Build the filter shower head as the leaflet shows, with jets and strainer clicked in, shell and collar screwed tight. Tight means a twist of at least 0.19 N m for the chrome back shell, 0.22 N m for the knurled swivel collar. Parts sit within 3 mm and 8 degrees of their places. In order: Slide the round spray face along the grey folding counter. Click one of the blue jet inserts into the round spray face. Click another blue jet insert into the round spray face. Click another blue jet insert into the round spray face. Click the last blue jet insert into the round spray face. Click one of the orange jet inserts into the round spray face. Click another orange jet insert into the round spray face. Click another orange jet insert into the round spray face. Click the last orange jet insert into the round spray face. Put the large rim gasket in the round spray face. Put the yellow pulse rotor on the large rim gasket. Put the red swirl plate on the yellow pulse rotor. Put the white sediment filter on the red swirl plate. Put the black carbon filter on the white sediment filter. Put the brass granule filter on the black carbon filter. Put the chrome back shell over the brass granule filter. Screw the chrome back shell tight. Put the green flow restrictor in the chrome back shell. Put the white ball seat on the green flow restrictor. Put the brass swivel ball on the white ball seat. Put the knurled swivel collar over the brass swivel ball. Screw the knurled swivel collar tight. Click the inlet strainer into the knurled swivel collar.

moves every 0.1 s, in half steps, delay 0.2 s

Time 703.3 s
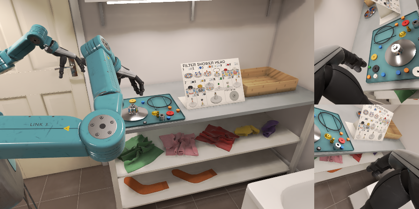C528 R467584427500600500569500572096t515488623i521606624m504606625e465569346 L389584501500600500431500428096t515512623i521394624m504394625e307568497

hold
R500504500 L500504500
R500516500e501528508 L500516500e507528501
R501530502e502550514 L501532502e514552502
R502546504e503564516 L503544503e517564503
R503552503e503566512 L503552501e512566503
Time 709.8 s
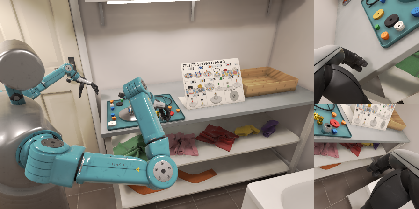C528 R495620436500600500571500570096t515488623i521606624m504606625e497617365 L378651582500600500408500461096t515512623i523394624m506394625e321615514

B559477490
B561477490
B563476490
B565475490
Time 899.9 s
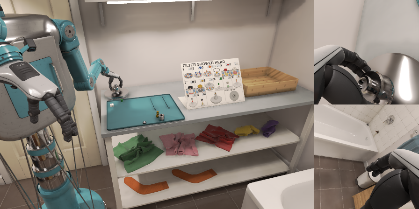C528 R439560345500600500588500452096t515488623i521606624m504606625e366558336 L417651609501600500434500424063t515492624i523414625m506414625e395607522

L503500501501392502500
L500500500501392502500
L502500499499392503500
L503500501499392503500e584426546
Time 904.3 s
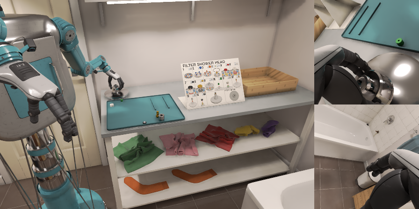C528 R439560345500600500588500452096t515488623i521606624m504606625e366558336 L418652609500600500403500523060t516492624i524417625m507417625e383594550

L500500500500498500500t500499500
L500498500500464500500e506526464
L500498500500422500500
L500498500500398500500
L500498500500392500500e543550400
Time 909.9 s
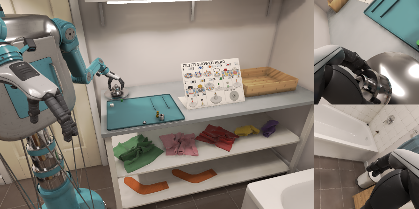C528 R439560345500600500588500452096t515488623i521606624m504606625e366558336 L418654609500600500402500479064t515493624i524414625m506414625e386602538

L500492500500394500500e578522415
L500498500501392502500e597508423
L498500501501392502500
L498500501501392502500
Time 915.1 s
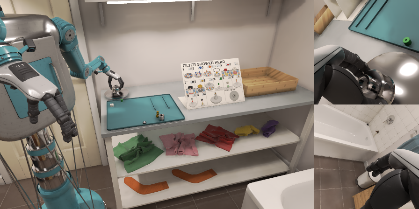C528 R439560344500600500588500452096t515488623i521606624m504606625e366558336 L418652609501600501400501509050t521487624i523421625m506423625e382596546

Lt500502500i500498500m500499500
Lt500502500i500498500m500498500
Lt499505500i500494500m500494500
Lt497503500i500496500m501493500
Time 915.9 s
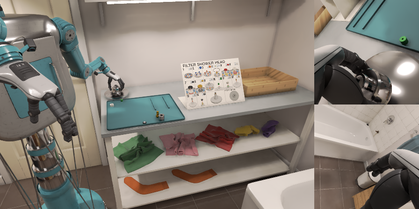C528 R439560345500600500588500452096t515488623i521606624m504606625e366558336 L418654608500600500401500511064t518493624i523414625m506414625e382596546

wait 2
L500470500
L503440497t499497500i500503500m500503500
L510420478500498500500t499491500i500508500m500508500e499514478
L519422454498496501500t500488500i500512500m500512500
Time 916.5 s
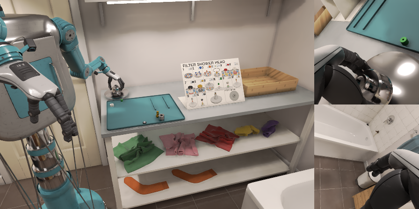C528 R439560345500600500588500452096t515488623i521606624m504606625e366558336 L418652609500600500401500511063t516492624i524414625m507414625e382596546

L533462426498496501500t500488500i500512500m500512500
L542514404498494501500t500490500i500512500m500512500
L545552401499494498500t500491500i500506500m500505500
L541566411499494498500t500498500i500505500m500505500e517534407
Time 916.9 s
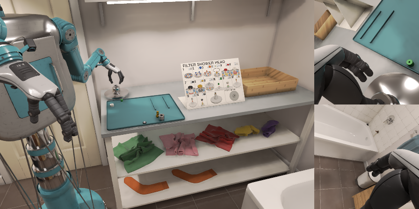C528 R439560345500600500588500452096t515488623i521606624m504606625e366558336 L422638600500600500400500509041t515482624i524426626m507425625e382601538

L529566437t500497500m500503500e515520432
L516556462i500503500m500502500e510510458
L508532483t501489497i499506498m500505498
L502512495t500498500i500501500m500501500
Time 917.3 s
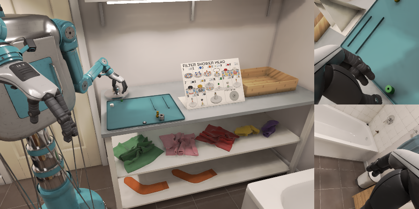C528 R439560344500600500588500452096t515488623i521606624m504606625e366558336 L430650582500600500400500505027t515475624i524433626m507433625e385608520

Li500499500
Li500497501m500498501
hold
L498506501
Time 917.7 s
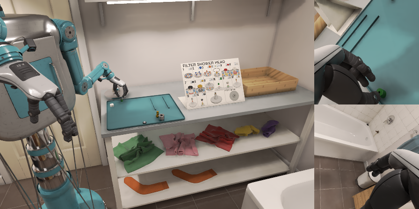C528 R439560345500600500588500452096t515488623i521606624m504606625e366558336 L431654579500600500400500505020t515471624i524436625m507435625e385609518

L498520501500498500500
L498528501
L500528500
L500522500
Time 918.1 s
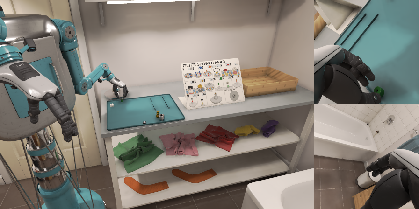C528 R439560344500600500588500452096t515488623i521606624m504606625e366558336 L430657580500600500400500504023t515472624i524434625m507434625e385609517

L500516500
L500510500
L500504500
hold
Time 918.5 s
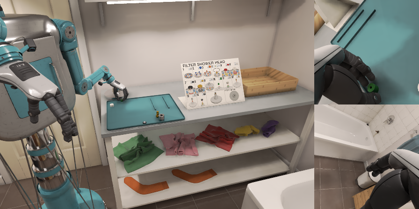C528 R439560345500600500588500452096t515488623i521606624m504606625e366558336 L430661580500600500400500504023t515472624i524434625m507434625e385609517

Lt500496500i500503500m500503500
Lt500494500i500505500m500505500
Li500505500m500505500
Lt500495500i500506500m500505500
Lt500495500i500506500m500505500
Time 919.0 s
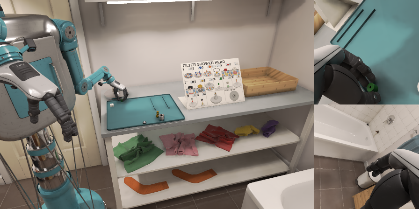C528 R439560344500600500588500452096t515488623i521606624m504606625e366558336 L430661580500600500400500504018t515469625i524437626m507437625e385609517

Lt499500500i500506500m500503500
Lt500498499i500502499m500501499
L500502500t500493498i499502499m500502499
Lt501488496i499502498m500504498
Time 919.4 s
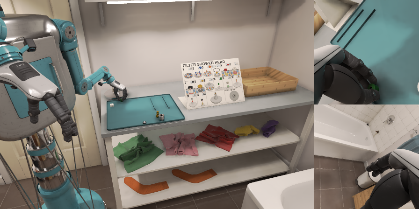C528 R439560344500600500588500452096t515488623i521606624m504606625e366558336 L430661580500600500400500504010t515467625i524442626m507441626e385609517

Lt501488496i499504498
Li499505498m499506497
Lt501490497
hold
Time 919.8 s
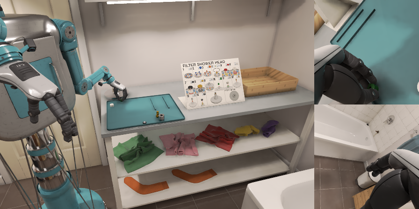C528 R439560344500600500588500452096t515488623i521606624m504606625e366558336 L430661580500600500400500504008t515465624i524442625m507441625e385609517

Lm500505498
hold
hold
L498468505500498500500
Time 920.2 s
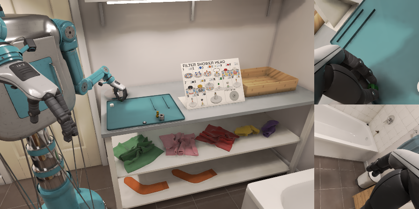C528 R439560345500600500588500452096t515488623i521606624m504606625e366558336 L430661580500600500400500504008t515465624i524443625m506441625e385609517

L492434517500492500500
L480416544500480500500e500494524
L467414572500470500500e504490544
L458428596498464501500e502484563
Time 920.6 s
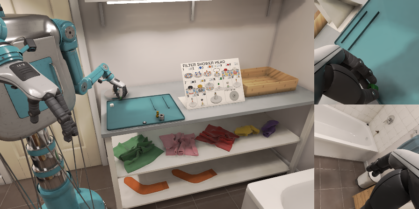C528 R439560345500600500588500452096t515488623i521606624m504606625e366558336 L430655581500600500400500502008t515465624i524442625m506441625e384609518

L453446605498466501500e499476571
L460468591500474500500
L469488569502486499500
L483498536503494501500
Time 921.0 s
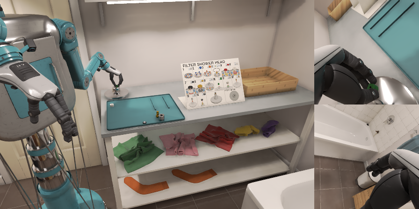C528 R439560345500600500588500452096t515488623i521606624m504606625e366558336 L421640599500600499402500478008t515465624i524442625m506441625e385605530

L494500511
hold
hold
hold
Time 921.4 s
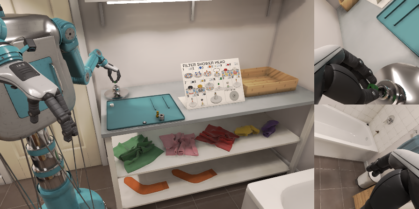C528 R439560345500600500588500452096t515488623i521606624m504606625e366558336 L417638609500600500404500472008t515465624i524443625m506441625e384602537

L502512499
L504522498
L501524497498500501500
L500518500
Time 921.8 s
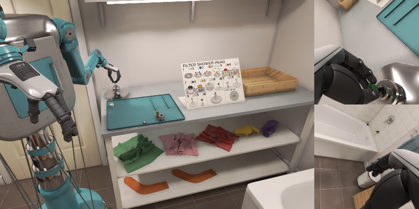C528 R439560345500600500588500452096t515488623i521606624m504606625e366558336 L417639609500600500404500472008t515465624i524443625m506441625e384602536

L500512500
L500508500
hold
hold
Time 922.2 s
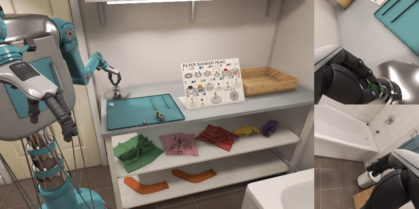C528 R439560344500600500588500452096t515488623i521606624m504606625e366558336 L417643608500600499404500472008t515465624i524443625m506441625e384603536

Lt500495499i500502500m500503499
Lt500499500i500501500m500501500
Lt500501500i500499500m500499500
Lt500501500i500498500m500498500
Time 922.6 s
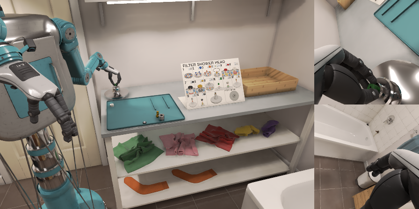C528 R439560344500600500588500452096t515488623i521606624m504606625e366558336 L417643608500600500404500472008t515465624i524443625m506441625e384603536

Lt500501500i500497500m500497500
Lt500502499i500496500m500496500
Lt501503499i500494500m500495500
Li500494500
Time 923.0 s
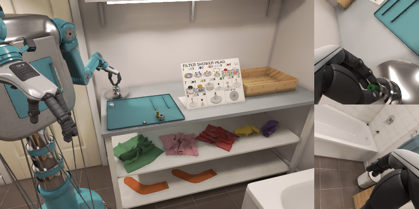C528 R439560344500600500588500452096t515488623i521606624m504606625e366558336 L417643608500600500404500472012t515468625i524442625m506439625e384603536

Lt500501500m500496500
Li500499500m500498500
Lm500501500
Lt500500501
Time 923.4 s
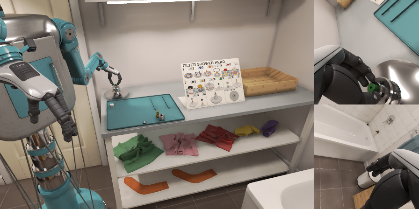C528 R439560345500600500588500452096t515488623i521606624m504606625e366558336 L417643608500600500404500472020t516470624i524436625m506435625e384603536

hold
Lt500501500
Li500500501
L503498497t500503500i500497501m500497501
L511492482500494500500t500507500i500493500m500493500
L521490458500486500500
L517500425500468500500m500496500e526536403
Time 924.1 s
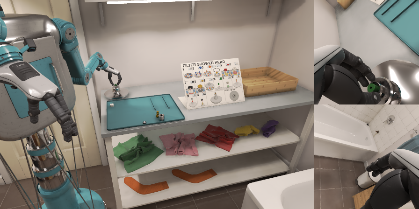C528 R439560345500600500588500452096t515488623i521606624m504606625e366558336 L418643608500600500404500472021t515471624i524435626m506435625e384603535

L509514397500450500500e534538357
L498522384500436500500e565522328
L491526383500432500500e608492320
L486532386500436500500e629462332
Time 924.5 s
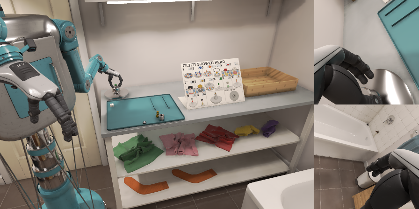C528 R439560345500600500588500452096t515488623i521606624m504606625e366558336 L421643594500600500413500451033t515477624i524429625m506429625e389609516

L484536391498446501500e620438358
L486538416499462503500e586442404
L489538446499480503500e553458448
L493526475499492503500
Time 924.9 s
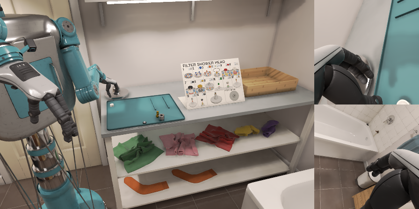C528 R439560344500600500588500452096t515488623i521606624m504606625e366558336 L418649570501600500443501417033t515477624i524429625m506429625e412603482

L499510492
hold
hold
L503514501e512496508
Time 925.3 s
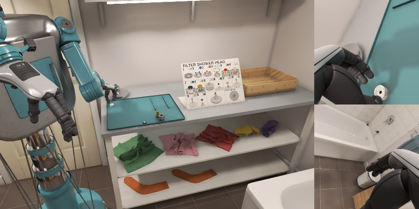C528 R439560345500600500588500452096t515488623i521606624m504606625e366558336 L417654562500600500452500412033t515477624i524429625m506429625e419597474

L503528501e524494513
L500530500e521496512
L500526500e514498511
L500520500e511496510
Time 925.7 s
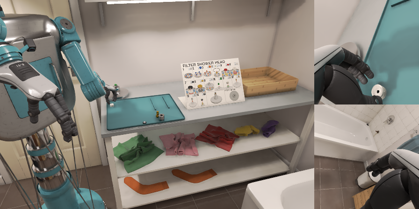C528 R439560344500600500588500452096t515488623i521606624m504606625e366558336 L417657562500600500451500413033t515477624i524429625m506429625e421597476

L500514500e510496508
Le507498506
hold
hold
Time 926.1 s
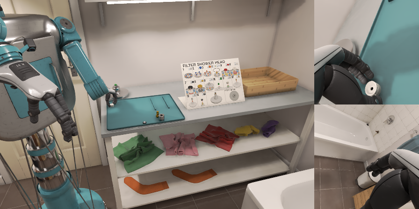C528 R439560344500600500588500452096t515488623i521606624m504606625e366558336 L417661563500600500451500413033t515477624i524429625m506429625e424596478

Lt500497500i500502500m500503500
Lt500495500i500504500m500505500
Lt500495500m500505500
Lt500495500i500504500m500505500
Lt500496500i500504500m500505500
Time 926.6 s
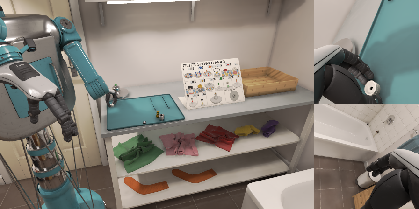C528 R439560345500600500588500452096t515488623i521606624m504606625e366558336 L417662563500600500452500413029t515475624i524431625m506431625e424596478

Lt500496500i500504500m500505500
Lt500501500i500504500m500500499
Li500504500m500499499
L500502500t500498499i500499500m500502499
